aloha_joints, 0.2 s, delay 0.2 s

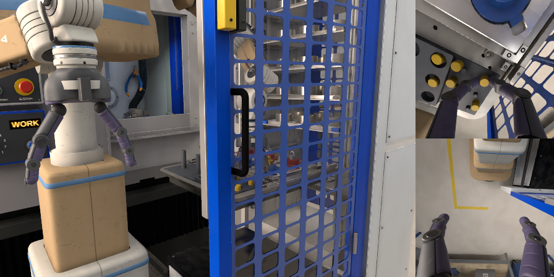R joints 21 -6 -43 94 24 -115 -69, 340 -65 183, 0 0 -100, 0 100 0, 126, tips 0 -74 146, 0 74 147. L joints -2 63 -43 95 -48 -31 -56, 179 443 21, 0 0 -100, 86 51 0, 12, tips 0 14 146, 0 -14 146. Torso joints 736. Base. Camera 833 -186 304, -80 58 -17, 59 81 -2
[-0.028, 1.099, -0.745, 1.665, -0.833, -0.534, -0.972, 0.10, 0.000, 0.014, 0.146, 0.000, -0.014, 0.146, 0.370, -0.113, -0.758, 1.634, 0.417, -2.014, -1.204, 1.00, 0.000, -0.074, 0.146, 0.000, 0.074, 0.147, 0.736, 0.000, 0.000, 0.000]

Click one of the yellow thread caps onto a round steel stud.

[-0.093, 1.225, -0.717, 1.798, -0.829, -0.502, -0.892, 0.00, 0.000, -0.012, 0.131, 0.000, 0.024, 0.122, 0.369, -0.112, -0.759, 1.635, 0.418, -2.014, -1.203, 1.00, 0.000, -0.074, 0.146, 0.000, 0.074, 0.147, 0.736, 0.000, 0.000, 0.000]
